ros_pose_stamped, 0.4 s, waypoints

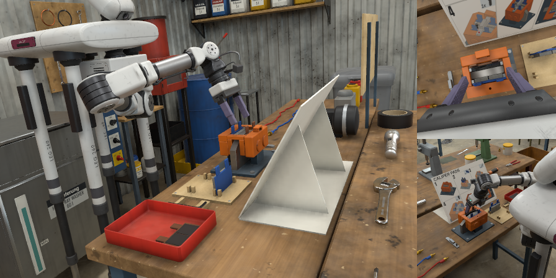R 652 1 155, 43 -1 -90, 0 -100 1, 86. Base. Camera 1107 -962 400, -49 82 -28, 87 48 -11
pose: {position: {x: 0.6524, y: 0.0010, z: 0.1554}, orientation: {x: 0.976, y: 0.000, z: 0.218, w: 0.003}}
gripper: {position: 0.0856}
base: {forward: 0.0000, left: 0.0000, turn_left: 0.000}

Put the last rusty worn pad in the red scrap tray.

pose: {position: {x: 0.6861, y: 0.0013, z: 0.1366}, orientation: {x: 0.976, y: -0.001, z: 0.218, w: 0.000}}
base: {forward: 0.0001, left: -0.0001, turn_left: 0.000}
